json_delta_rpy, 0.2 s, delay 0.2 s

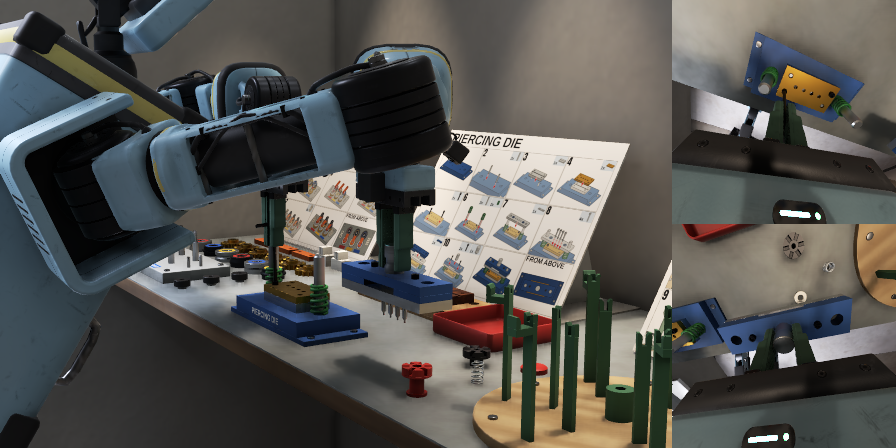R 436 -237 143, 1 0 -100, 8 -100 0, 24. L 399 71 127, 0 1 -100, 23 -97 -1, 4. Base. Camera -185 -1345 384, 43 89 -15, 90 -44 0

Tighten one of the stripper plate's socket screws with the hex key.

{"right": {"grip": 0.00}, "left": {"position": {"x": 0.9, "y": -1.5, "z": 5.0}, "rotation": {"roll": 0.1, "pitch": 0.0, "yaw": 3.5}, "grip": 0.00}}
